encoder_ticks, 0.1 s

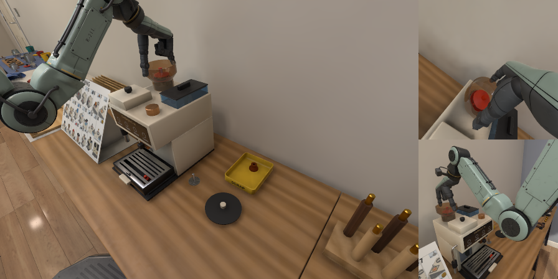R joints 14 19 115 4 -96 -4, 637 -106 1083, 2 0 -100, 99 -15 2, 76, tips 19 -9 149, 20 119 150, 8 54 76, -14 51 67. Torso joints 757. Camera 82 -630 1309, 68 42 -60, 49 -87 -6
2209,2265,3357,2091,955,2005,76,19,-9,149,20,119,150,8,54,76,-14,51,67,757

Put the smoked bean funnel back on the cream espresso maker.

2210,2259,3349,2092,968,2003,61,21,21,153,21,91,153,8,54,76,-14,51,67,757
